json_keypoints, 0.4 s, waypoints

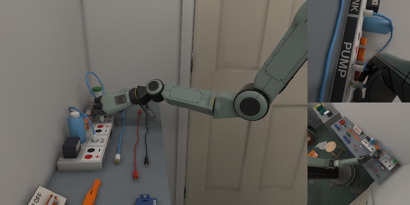R 807 100 52, 86 -21 -47, 30 95 13, 8, tips 22 37 128, 23 76 130, 8 53 89, -13 48 82. Base. Camera 105 768 467, 51 -77 -37, -84 -55 0
{"arm": {"points": [703.9, 124.4, 108.8, 802.4, 86.2, 50.1, 810.9, 113.0, 53.8], "thumb": [22.4, 37.1, 128.5], "index": [23.4, 76.4, 130.4], "middle": [8.2, 52.7, 89.1], "ring": [-13.2, 48.2, 82.3]}, "base": [0.0, 0.0, 0.000]}

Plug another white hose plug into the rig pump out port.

{"arm": {"points": [706.3, 131.0, 122.0, 803.3, 87.3, 64.6, 811.8, 114.2, 65.4], "thumb": [22.6, 37.3, 128.6], "index": [22.9, 77.2, 130.8], "middle": [8.1, 52.7, 90.0], "ring": [-14.1, 48.5, 81.4]}}
